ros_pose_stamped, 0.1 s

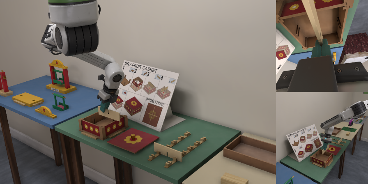R 702 411 123, -4 45 -89, -100 -7 0, 5. Base. Camera -265 -908 810, 63 69 -35, 72 -69 -6
pose: {position: {x: 0.7018, y: 0.4111, z: 0.1230}, orientation: {x: -0.713, y: 0.662, z: 0.171, w: 0.157}}
gripper: {position: 0.0050}
base: {forward: 0.0000, left: 0.0000, turn_left: 0.000}

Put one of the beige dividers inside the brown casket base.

pose: {position: {x: 0.7067, y: 0.4555, z: 0.1181}, orientation: {x: -0.713, y: 0.662, z: 0.170, w: 0.158}}
gripper: {position: 0.0000}
base: {forward: 0.0000, left: 0.0002, turn_left: 0.000}
